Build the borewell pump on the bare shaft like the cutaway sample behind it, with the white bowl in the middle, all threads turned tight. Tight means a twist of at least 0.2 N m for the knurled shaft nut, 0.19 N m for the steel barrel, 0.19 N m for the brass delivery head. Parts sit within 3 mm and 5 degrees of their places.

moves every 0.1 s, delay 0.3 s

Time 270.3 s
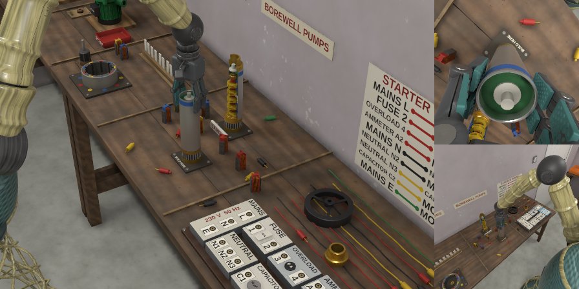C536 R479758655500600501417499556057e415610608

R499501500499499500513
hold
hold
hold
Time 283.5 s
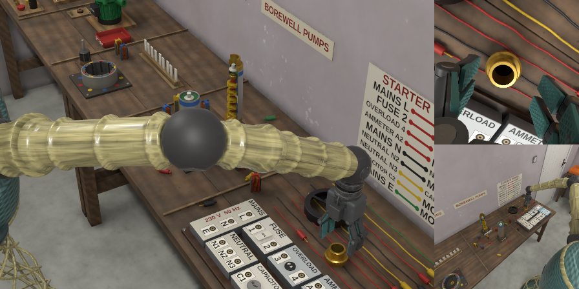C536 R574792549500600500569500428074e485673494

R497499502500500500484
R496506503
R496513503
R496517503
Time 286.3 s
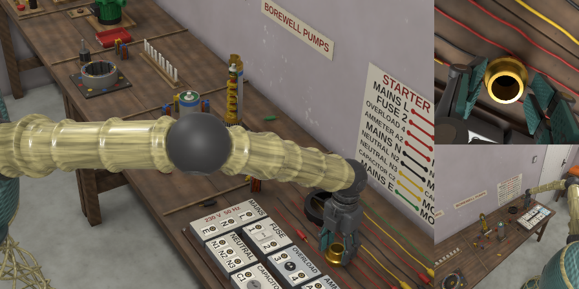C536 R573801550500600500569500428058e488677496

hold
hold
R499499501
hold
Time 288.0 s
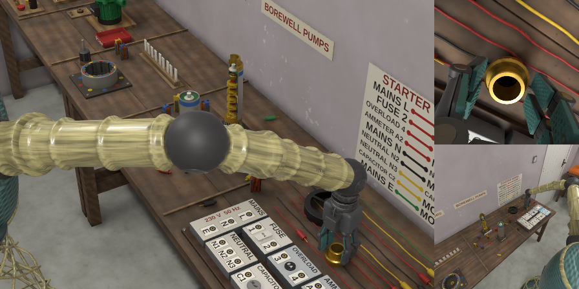C536 R573801550500600500569500428058e488678496

hold
R499499501500500500460
R499499501500500500460
R498499501500500499460
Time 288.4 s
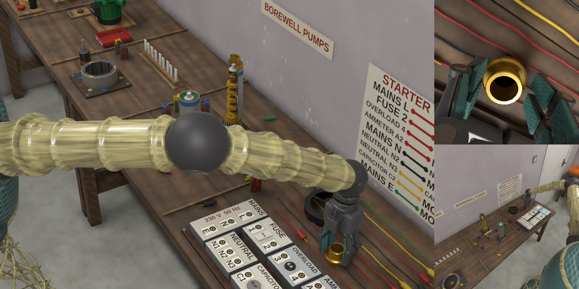C536 R574802549500600500569500428058e488678496

R499499501499500499490
R499493501499500500490
R499482501500500500490
R498468501500499499500e493493489
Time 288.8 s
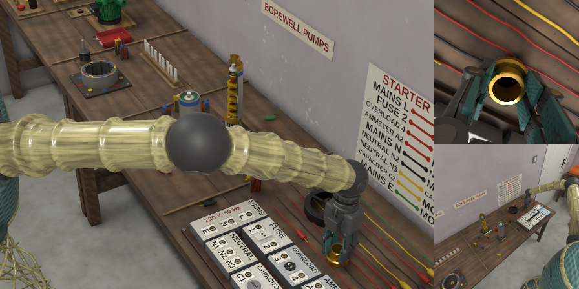C536 R574802549500600500569500428039e488678496

R497457502500496500500
R495454505500492500500
R491457510500488500500
R485463517499485500500e494495492
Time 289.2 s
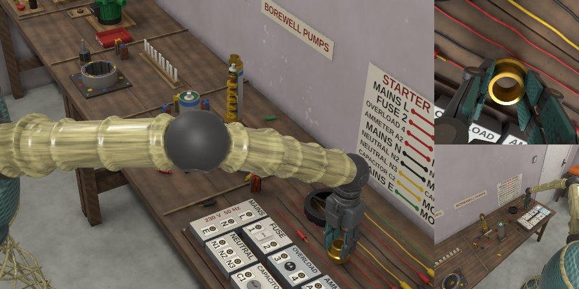C536 R574795549500600500570500428039e486674494

R478469524499483500500
R473476529500482500500
R472482531500482500500
R472485531500482500500e501504498
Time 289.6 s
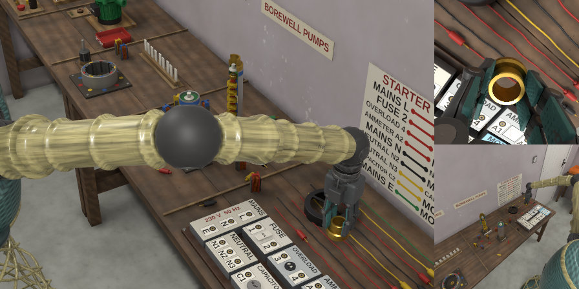C536 R571778552500600500581500441039e481666490

R472486531500481501500e502507497
R473487529500481501500e502506498
R475488527500481500500e502505499
R477488526501481500500
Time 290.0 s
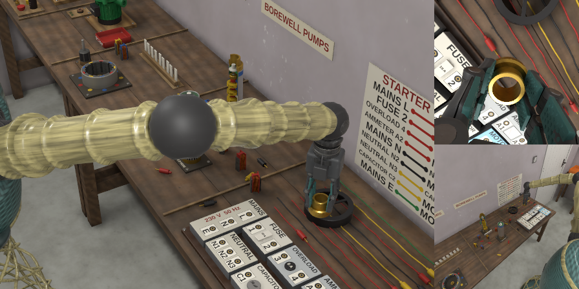C536 R560770564501600500594499465039e478661491

R478489525501482501500
R478490523501482501500
R479491522500481501500e502502501
R480490521500481501500e502501502
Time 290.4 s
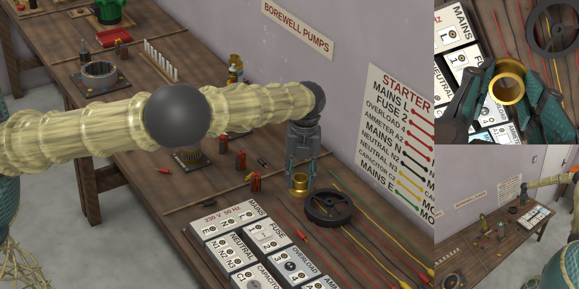C536 R550765576501600499600499490039e478658493

R481491520501482501500e501498505
R479491522501482500500e501496507
R476487526500481500500e501494509
R475485527500481500500
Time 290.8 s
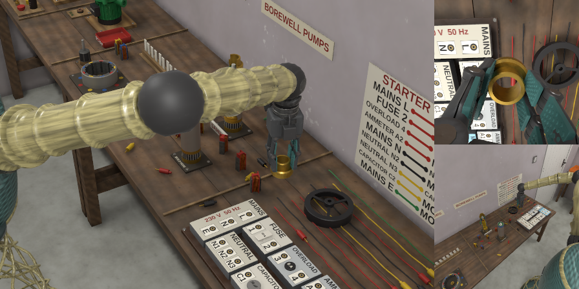C536 R538759588500600499597500522039e479657495

R475487527500482500500
R475487526500482500500
R476488525500481500500e502497510
R478488524501481501500
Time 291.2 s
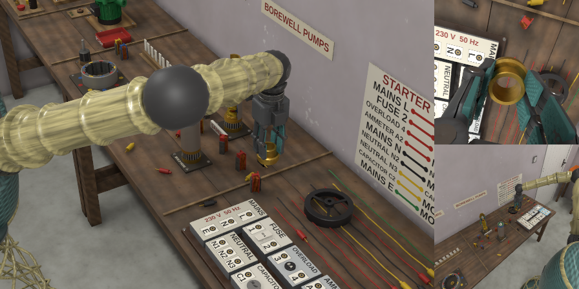C536 R530755598500600500587500549039e479654499

R479489523501482501500
R478488524500482500500
R475487526500482500500e501494515
R473486528500481500500e502495515
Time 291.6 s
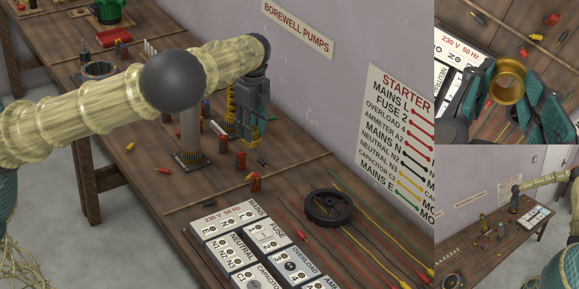C536 R520751609501600499572500569039e479652505

R474487527500481500500
R477487526501482501500
R476487526501482501500
R474487527500481500500
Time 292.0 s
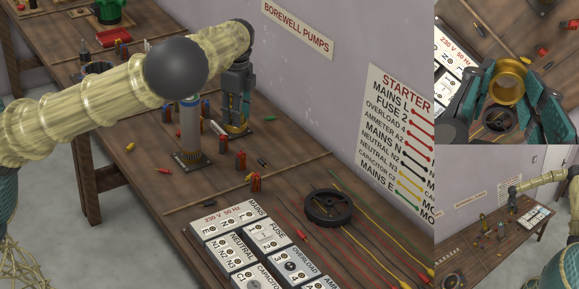C536 R509746621500600500547500588039e480648512

R473486528500481500500e501494522
R473485530500482500500e501495522
R473486530501482500500
R472486530501482501500
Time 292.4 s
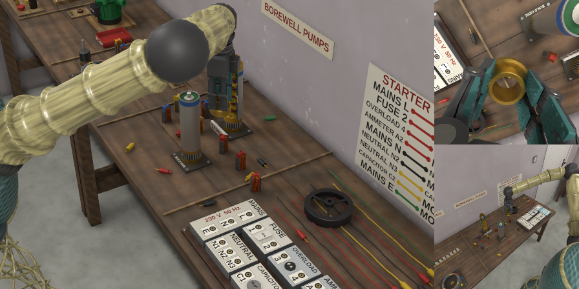C536 R499741632500600500520500598039e480644521

R473486529500484501500
R476491526500486500500
R479499522500490500500e501499521
R486507515501494500500e503503516
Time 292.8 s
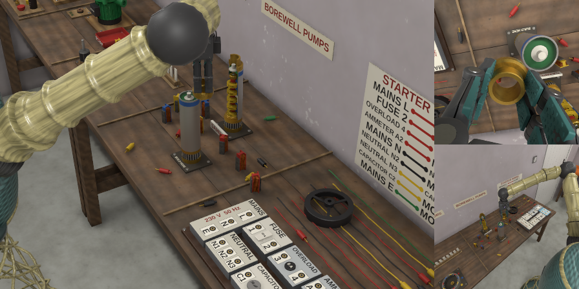C536 R487735646500600500493500600039e479641532

R493513508501497500500
R497511502
R499505500
hold
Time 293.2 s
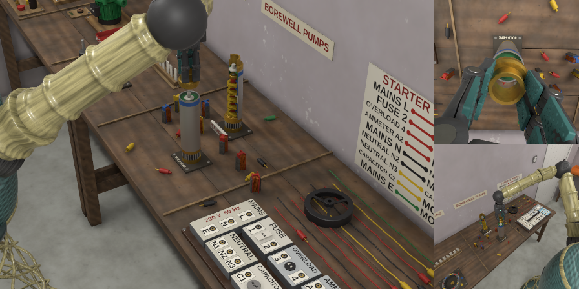C536 R478735655500600500476500597039e479640542

hold
R500502498
R501506497
R501509497
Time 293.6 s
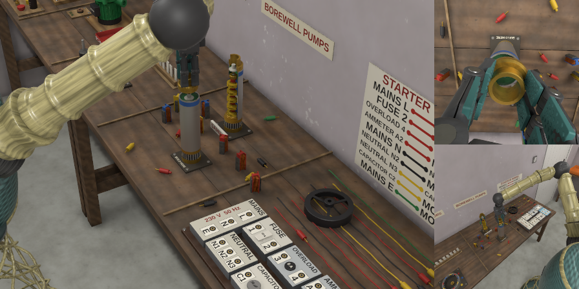C536 R478738656500600500476500597039e480641543

R501509498
R500508499
R499506500
R499503500
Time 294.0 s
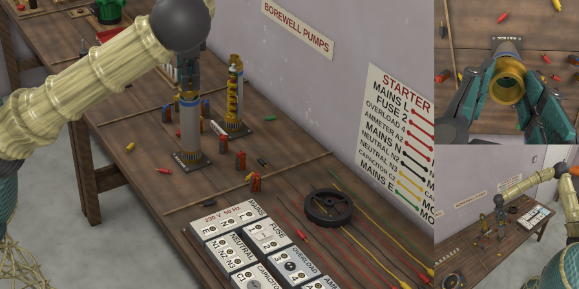C536 R478742655500600500476500597039e481642543

R500500500
hold
hold
R500500500500521500500
R500500500500543500500e488484507
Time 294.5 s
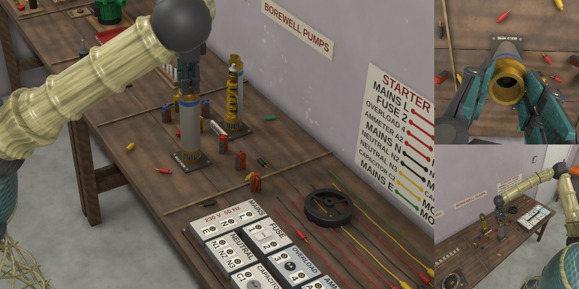C536 R478744655500600500476500597039e481642543

R499500501500550500500
R499500501500550500500
R499499501499551500500e480477514
R499499501499551499500
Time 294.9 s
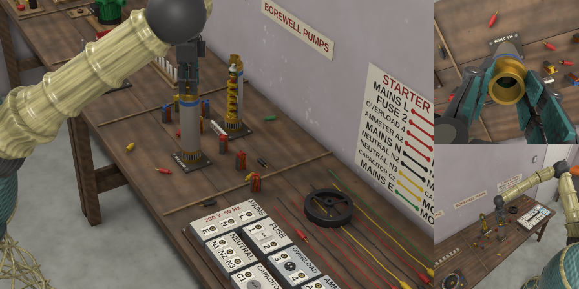C536 R478744655500600500516500599039e479639545

R499499501499551499500
R499499501499551500500e476476519
R499499501499551500500
R499499501500551500500
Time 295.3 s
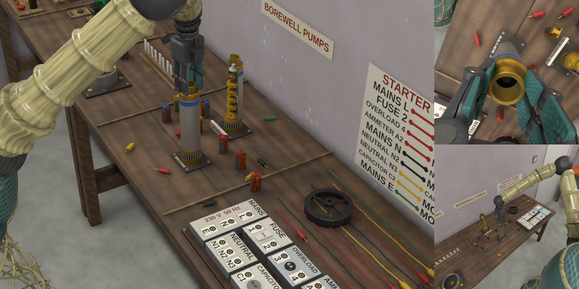C536 R478744655500600500580500559039e470629550

R499499501499550500500e471478523
R499499501499550500500
R499499501499551499500e467481526
R498499501499551499500
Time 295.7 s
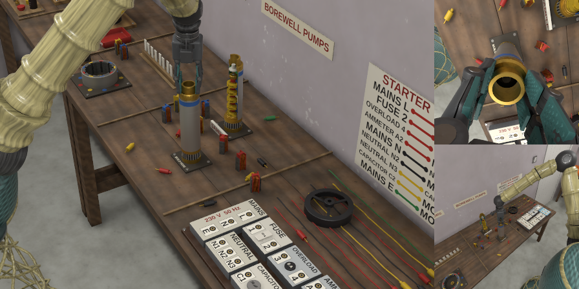C536 R478744655500600501600500495039e458618559

R498500501499550499500
R498500501499550499500
R498500501499550499500
R498500501499551499500e464491533
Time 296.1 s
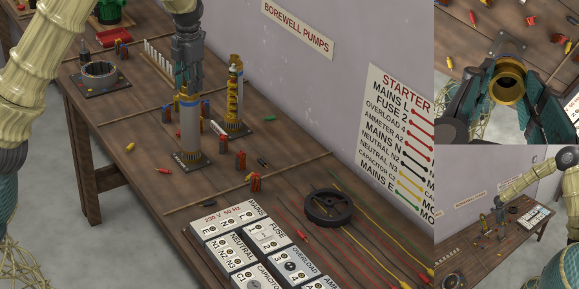C536 R478744655499600501561501421039e445610569

R498500501498550500500
R498500501498550500500
R498500501498551500500
R498500501498551500500
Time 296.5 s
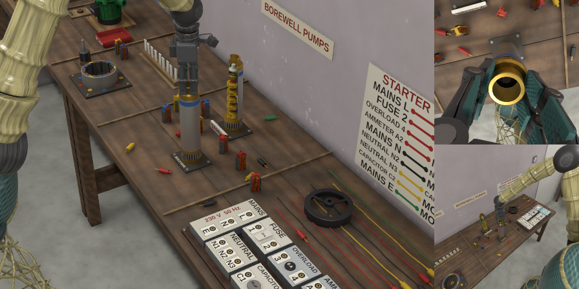C536 R478744655500600501489501401039e430604582

R498500501498550500500e466504535
R498500501498550500500
R498500501499550500500
R498500501499550500500e472510531
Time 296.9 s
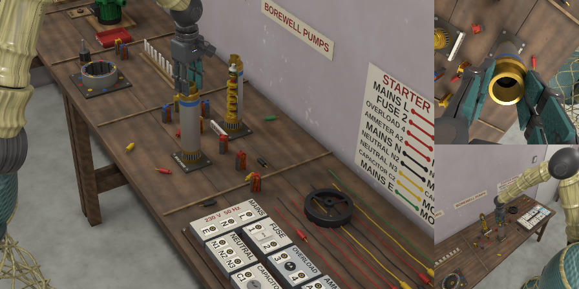C536 R478744655500600501423501436039e415603596

R498500501499549500500e483507519
R498500501500545500500e493504509
R498500500500530500500
Re499501502
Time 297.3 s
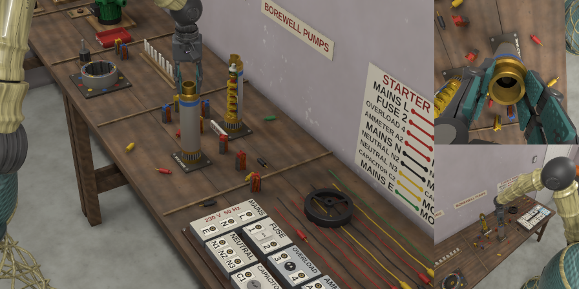C536 R478744655500600500400500508039e401606610

R498500501
hold
R498501501500500500513
hold
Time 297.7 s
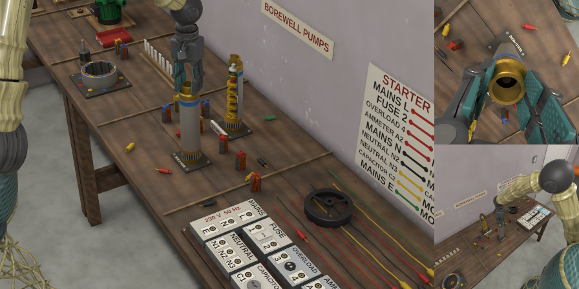C536 R478744655500600500409500542039e398607613

hold
hold
R500500499500498500500
R500500500500482500500
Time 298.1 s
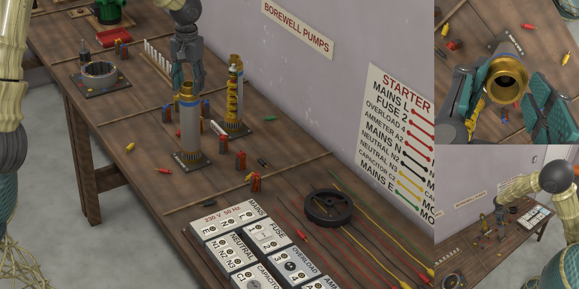C536 R478744656500600500410500543052e398607613

R500500500500461501500
R500500499500451501500e533491467
R501500499500449500500
R500499500500449500500
